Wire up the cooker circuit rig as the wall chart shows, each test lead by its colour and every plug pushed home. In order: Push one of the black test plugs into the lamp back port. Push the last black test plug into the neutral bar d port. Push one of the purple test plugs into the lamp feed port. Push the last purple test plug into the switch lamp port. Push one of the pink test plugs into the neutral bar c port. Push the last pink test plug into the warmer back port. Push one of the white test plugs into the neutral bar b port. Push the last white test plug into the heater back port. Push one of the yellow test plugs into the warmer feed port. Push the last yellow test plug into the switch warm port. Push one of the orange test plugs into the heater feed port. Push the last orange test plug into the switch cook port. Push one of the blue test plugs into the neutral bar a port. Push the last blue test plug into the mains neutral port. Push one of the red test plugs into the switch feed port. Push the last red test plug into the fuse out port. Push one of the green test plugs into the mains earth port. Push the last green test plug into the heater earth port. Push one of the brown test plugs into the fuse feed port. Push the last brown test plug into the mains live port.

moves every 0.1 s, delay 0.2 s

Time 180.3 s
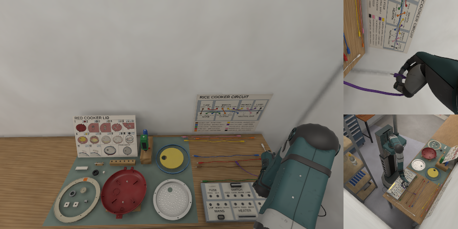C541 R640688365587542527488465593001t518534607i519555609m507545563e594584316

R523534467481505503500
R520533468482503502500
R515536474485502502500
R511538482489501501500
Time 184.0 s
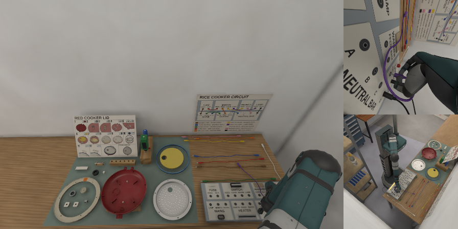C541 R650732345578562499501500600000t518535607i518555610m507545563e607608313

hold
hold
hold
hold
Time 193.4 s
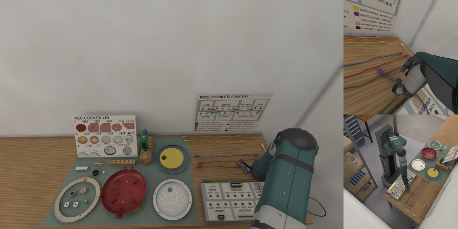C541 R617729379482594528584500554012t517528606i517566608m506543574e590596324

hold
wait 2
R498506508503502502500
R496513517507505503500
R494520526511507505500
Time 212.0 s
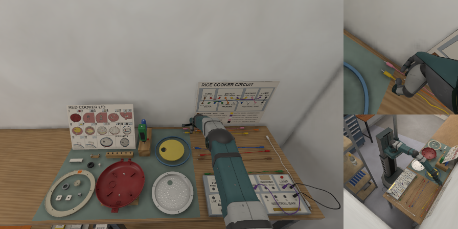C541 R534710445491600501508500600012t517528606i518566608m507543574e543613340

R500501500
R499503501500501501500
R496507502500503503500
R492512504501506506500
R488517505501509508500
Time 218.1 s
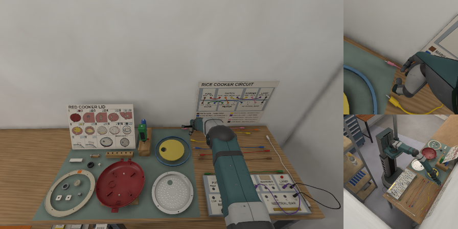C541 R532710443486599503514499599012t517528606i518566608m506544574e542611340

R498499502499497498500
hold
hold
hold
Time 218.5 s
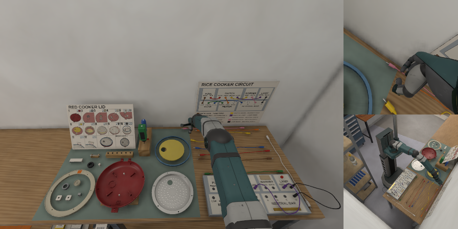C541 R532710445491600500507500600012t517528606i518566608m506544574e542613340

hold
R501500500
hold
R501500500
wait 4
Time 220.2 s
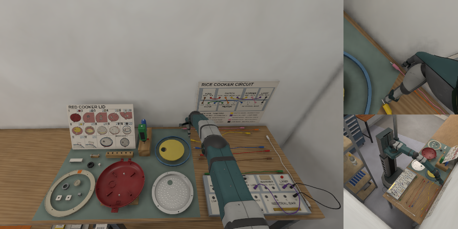C541 R529714446500600494493506600069t516488623i515601625m506544574e540624340

R500505488494500500500
R501502481493500499500i501503499
R501502476494500499500i501502500
R500499476
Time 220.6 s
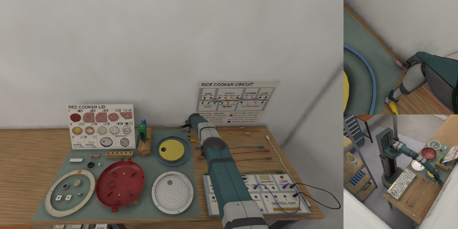C541 R530716442501599488494512599071t516488623i515604624m506544574e540622340

R500495477498500500500i500502499
R500485487
R500476498500500500500t500510501i500490502
R501482508502500500500t500516500i500482497
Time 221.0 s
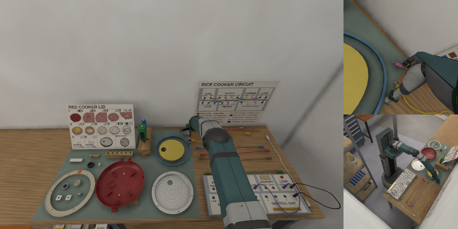C541 R530714434501599486494514599072t516488623i516606623m506544574e540609339

R502493514505500500500t500516498i500483496
R503501518507501500500t500513492i500486487
R504502519509501501500t500513484i501488486
R503501516508501501500t500510486i501489489
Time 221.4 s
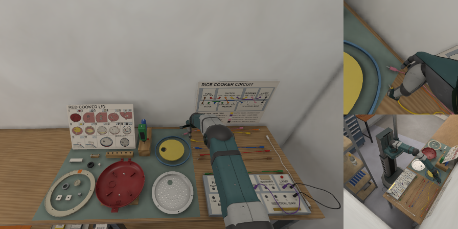C541 R530709439501600492494508599043t516506621i516585619m506544574e540608339

R502501511505500500500t500511490i501490495
R501501506t501511496i501491498
R501500502501500500500t501510498i500494499
Rt501508500i501495500
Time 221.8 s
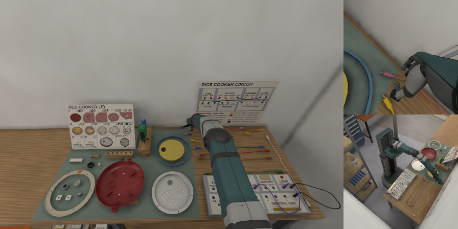C541 R531710444500600499494501600022t516520607i517571608m506544574e541612340

Rt499497500i500499500m500500499
Rt500497500i500498500m501500500
Rt500500499m500500501
Rt501503500m500500501
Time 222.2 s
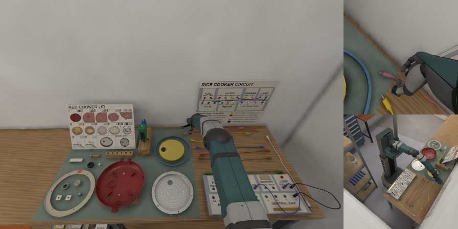C541 R531710444500600500494500600017t517523607i517567608m506544574e541612340

Rt500504500
Rt500501500i500497500m500500499
R498502500501497498500i500499500
R497504501501494496500t500501499i500498499m500500498
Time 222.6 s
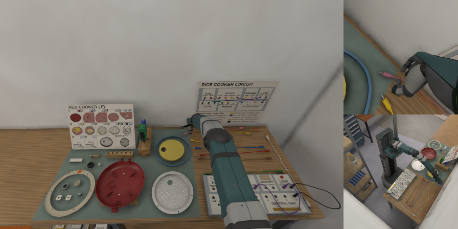C541 R531710444500600500494500600013t517527606i517566608m506544574e541612340

R496506501502490493500t500501500i500501500m500500501
R495507501502488492500m500500501
R494508501503486491500
R493508501503486490500
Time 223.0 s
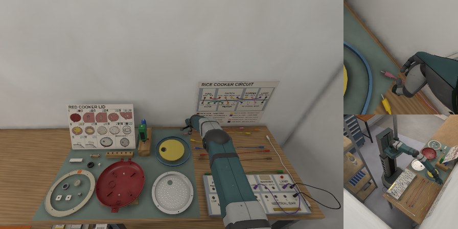C541 R530712444509600503482499598012t517528606i518566607m506543574e540614340

R493509500502486490500
R494509501502487491500
R496512501502490493500
R497516500502494495500
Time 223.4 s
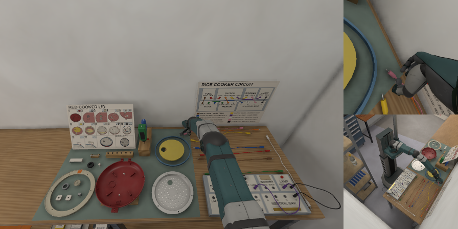C541 R528716445521597509462500593012t517528606i518566608m506543574e538618340

R499514500501497498500
R500511500
R500505500
hold
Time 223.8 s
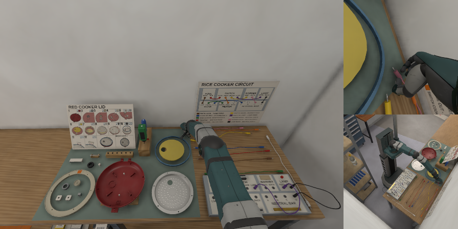C541 R527721445525596512457500590012t517528606i518566608m506543574e537623340

hold
Rt501505500i501495500
R500500500
Ri500495500
Rt500502500i500495500
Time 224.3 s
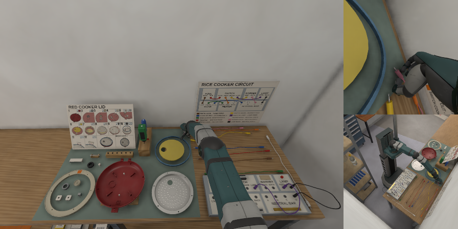C541 R527722445525596512457500590009t517530606i518564608m506543574e537624340

Ri500495500
Rt500502500i501495500
Rt500503500i501495500
Rt500504500i501495500
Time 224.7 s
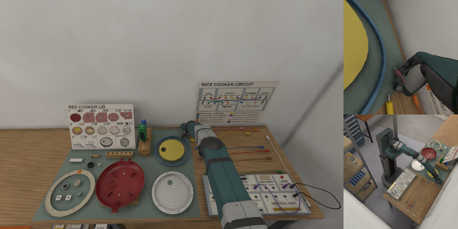C541 R527722445525596512457500590003t518533606i518558608m506543574e537624340

Rt500500499i500499499m500500499
Ri500498498m500500497
Rt500501498
Rt500503499i500497499m500500497
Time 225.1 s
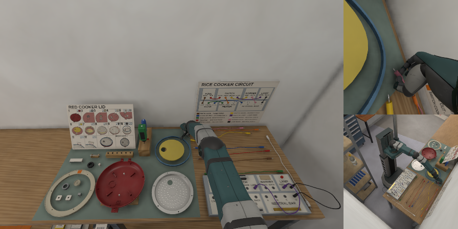C541 R527722445525596512457500590001t517534607i519556609m506543574e537624340

Rm500500497
hold
hold
hold
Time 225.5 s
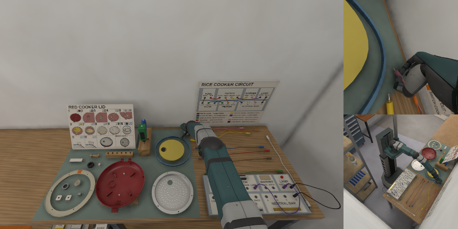C541 R527722445525596512457500590001t517534607i518556609m506544570e537624340

hold
R501500500499503502500
R502500500498507505500
R502501499497512508500
R503501499497515511500
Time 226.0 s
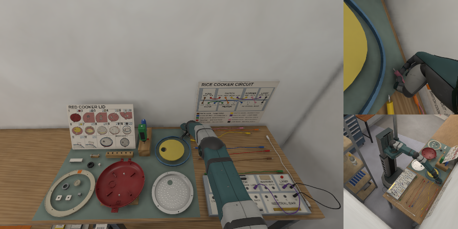C541 R527722445522597509461500592001t517534607i518556609m506544569e538624340

R503501499497516511500
R503501499497516511500
R503501498498516511500
R503501498499516511500
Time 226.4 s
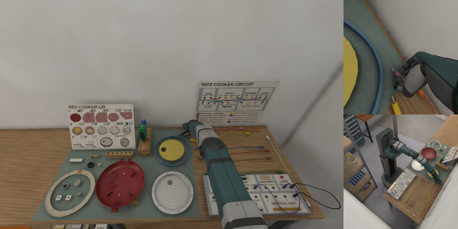C541 R528722445507600502482500598001t517534606i518556609m506544569e539625340

R503501498499516512500
R503501499500516512500
R503501498501516512500
R503501498501516512500
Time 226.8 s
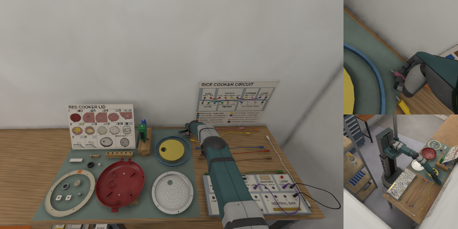C541 R528722444491600501506500600001t517534606i518556609m506544569e540623340

R503501498502516512500
R503501498503515512500
R503502498504515512500
R503502498504515512500
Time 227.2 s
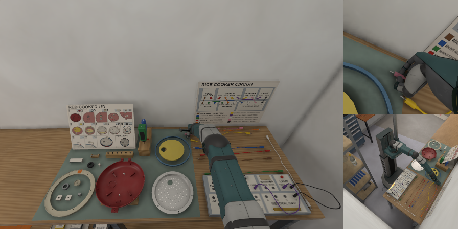C541 R529722443474596508528500596001t517534606i518556608m506544569e541619340

R503501498505514513500
R503502498506514513500
R502502498507513513500
R502502498508512513500
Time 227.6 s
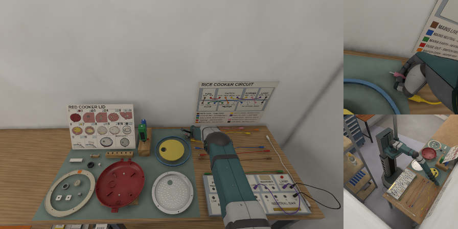C541 R529722443460589522548500588001t517534606i519556608m506544569e542617340

R503502498509511513500
R503503498509510512500
R502502498508507509500
R501502498505505507500
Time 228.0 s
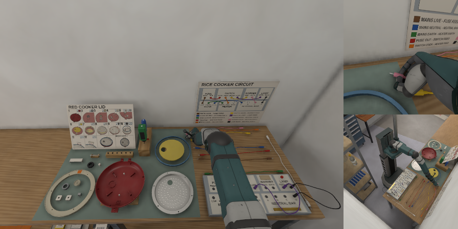C541 R530722443450577539562500579001t517534606i519556608m506544569e543617340

hold
R500502500501501501500
hold
hold
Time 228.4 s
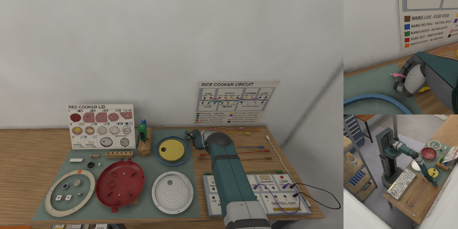C541 R530722443447572545565500576001t517534606i519556608m506544569e543618340

hold
hold
Rt501504498i501495497
Rt501510495i502490493m500500499
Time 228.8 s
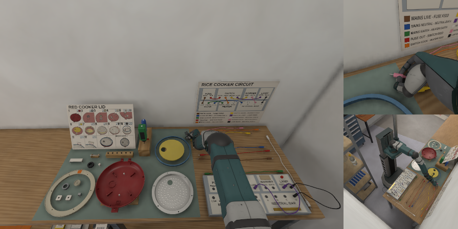C541 R530722443447572546566500576001t518534606i519556608m506544569e543618340

Rt503518491i504484489m500500498
Rt503521487i505481486m500500497
Rm500500497
Rm500500497
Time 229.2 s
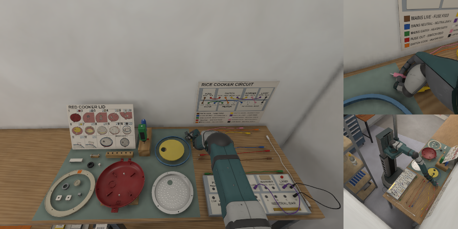C541 R530722443447572546566500576000t518535607i519555608m506544567e543618340

hold
Ri505480486m500501498
hold
hold
hold
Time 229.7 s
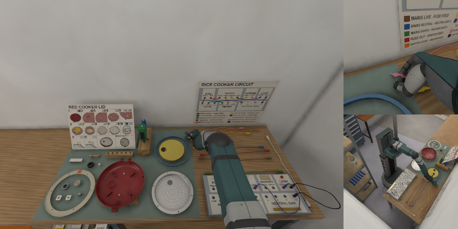C541 R530722443447572546566500576000t518535607i519555608m507544564e543618340

R500500500
R501492498501499498500
R503483497503498496500
R508476493507496493500
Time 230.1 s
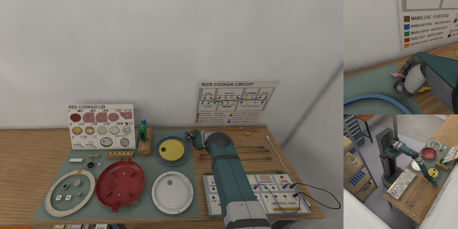C541 R531721442448572545565499576000t518535607i519555609m507545563e543617340

R512474489510495489500
R514474487511494486500
R514474487512494485500
R514475486512495485500
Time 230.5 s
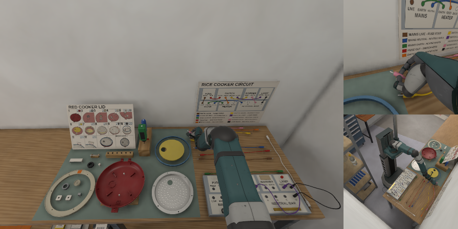C541 R535711439455573551559481579000t519535606i519555608m507545563e545607339

R513475486512496485500
R513475487511496485500
R513475487511497484500
R513476486511498484500
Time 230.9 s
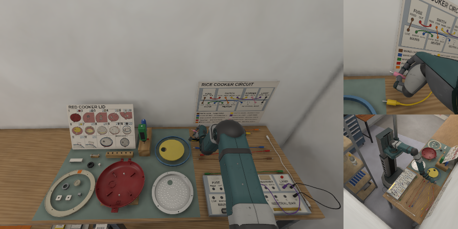C541 R542700433468572561546456577000t519535606i519555609m507545563e548598337

R514476486511498484500
R514476487511499484500
R514476486511500484500
R514474485510501484500
